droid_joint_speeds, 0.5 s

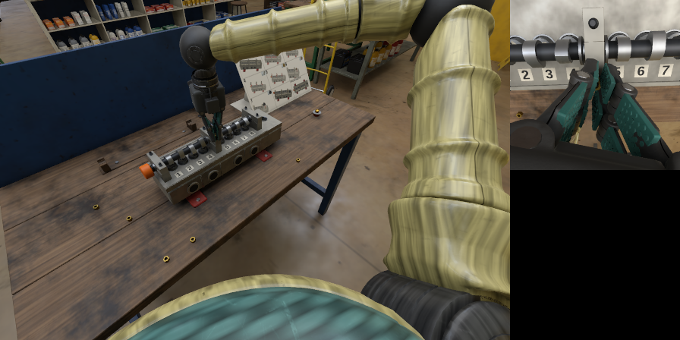R joints 123 41 66 113 -69 -79 -116, 661 -119 174, 1 0 -100, 2 -100 0, 6. Torso joints 582. Base. Camera 124 -32 571, 63 -26 -73, -38 -92 0

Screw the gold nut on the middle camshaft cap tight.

[0.18, -0.07, -0.23, 0.00, 0.12, 0.16, 1.92, 1.00, 0.001, 0.000, 0.000, 0.000]
